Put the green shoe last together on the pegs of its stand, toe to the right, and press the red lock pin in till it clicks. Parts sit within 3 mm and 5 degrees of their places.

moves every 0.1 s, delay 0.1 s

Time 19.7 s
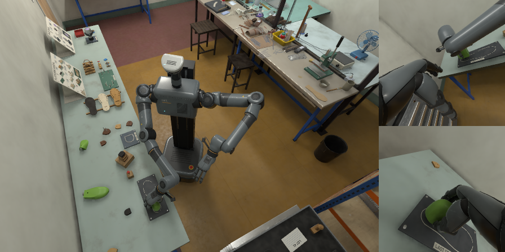C554 R446823337501600499409501458046t517516624i526578625m506578625r485577621e432774432 L517786375490598486557518580096t517513622i529394623m506393625r482393621e599721458

R499502500
R500502500
R500504500
R500505500
R500505501
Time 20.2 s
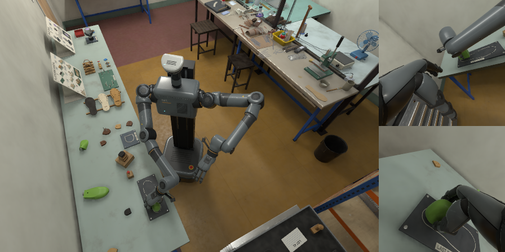C554 R446825337502600499409501458046t517516624i526578625m506578625r485577621e432774432 L517786375490598486557518580096t517513622i529394623m506393625r482393621e599721458

R500506501
R500507500e498498499
R500507500e497497498
R500505500e498498499
R499504501
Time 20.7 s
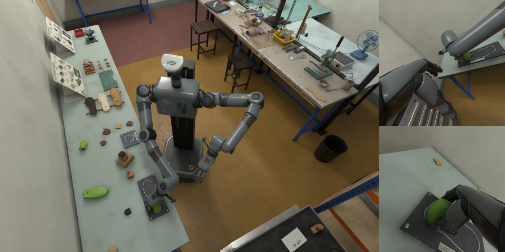C554 R446829337502600499409501458046t517516624i526578625m506578625r485577621e432774432 L517786375490598486557518580096t517513622i529394623m506393625r482393621e599721458

R499502500
R500501500
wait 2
Rt501520496i499489498m500494498r500497500
Rt500501500i500499500m500499500r500500501
R500499501t500499500i500501500m500501500r500501500
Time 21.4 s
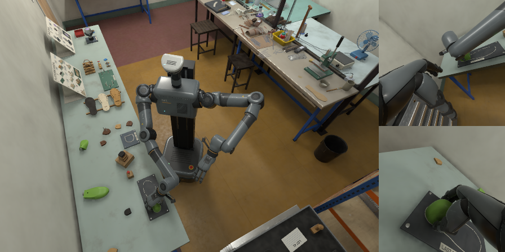C554 R446830337502600499409501458046t517516624i526578625m506578625r485577621e433774432 L517786375490598486557518580096t517513622i529394623m506393625r482393621e599721458

Rt500499500i500502500m500502500r500502500
Rt500499500i500502500m500502500r500502499
Rt500498500i500502500m500503500r500503500
Rt500491500i501507500m500507500r499508500
Rt500488500i501512500m500512500r499512500
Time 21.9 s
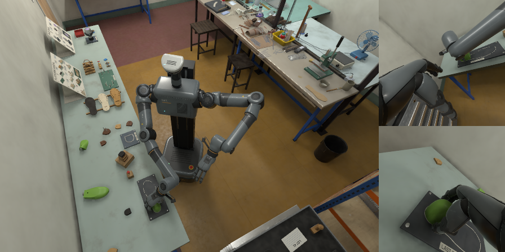C554 R446829337502600499409501458053t517512624i527582625m506582625r484581621e432774432 L517786375490598486557518580096t517513622i529394623m506393625r482393621e599721458

Rt500485500i501516500m500516500r499516500
Rt500486500i501512500m500515500r499513499
R500497500t500491500i501508500m500508500r499509500
R500489500i500502500
R500477500r500501500
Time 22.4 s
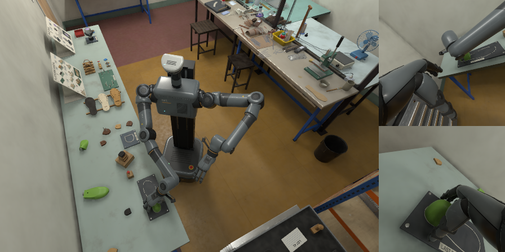C554 R446829337502600499409501458092t517492623i529601625m506601625r483600621e432774432 L517786375490598486557518580096t517513622i529394623m506393625r482393621e599721458

R500465500
R498457500500499500500
R493453501500497500500
R483457504501494500500
R467472507501489500500
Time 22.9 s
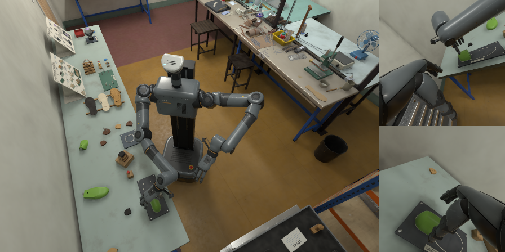C554 R444807337502600498411501454092t517492624i528600625m506601625r483600621e426771430 L517786375490598486557518580096t517513622i529394623m506393625r482393621e599721458

R454486510501485500500e448513513
R448496511501483500500e445513519
R448500511501483500500e449511523
R449501511501483500500e453509526
R450501511501482500500e456506527
